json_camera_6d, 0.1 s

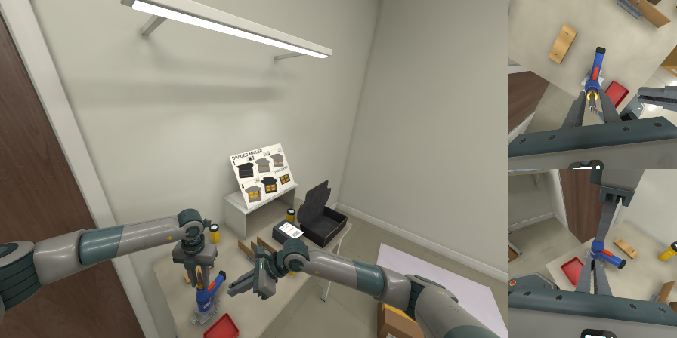R -70 404 584, -73 60 31, 7 -39 92, 7. L -186 399 609, 0 92 39, 99 4 -10, 33. Base. Camera 1567, 0 -92 -39
{"right": {"position": [-0.070, 0.404, 0.584], "rotation": [-0.675, -0.695, -0.247, 0.068, -0.391, 0.918], "gripper": 0.007}, "left": {"position": [-0.186, 0.399, 0.609], "rotation": [0.109, -0.388, 0.915, 0.994, 0.041, -0.100], "gripper": 0.033}, "base": [0.000, 0.000, 0.000]}

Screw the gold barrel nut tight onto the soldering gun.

{"right": {"position": [-0.070, 0.404, 0.584], "rotation": [-0.676, -0.695, -0.247, 0.068, -0.392, 0.918], "gripper": 0.000}, "left": {"position": [-0.187, 0.398, 0.609], "rotation": [-0.469, -0.344, 0.813, 0.883, -0.183, 0.432], "gripper": 0.033}, "base": [0.000, 0.000, 0.000]}
